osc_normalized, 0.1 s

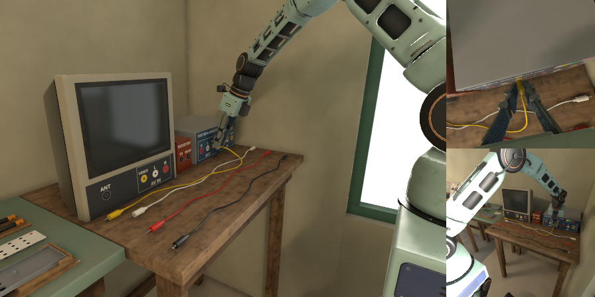R 650 -249 59, 38 3 -92, 7 -100 -1, 18. Camera 106 510 318, 55 -78 -29, -82 -57 0

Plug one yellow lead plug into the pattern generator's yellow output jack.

[0.000, 0.000, 0.000, 0.000, 0.000, 0.000, 0.61]
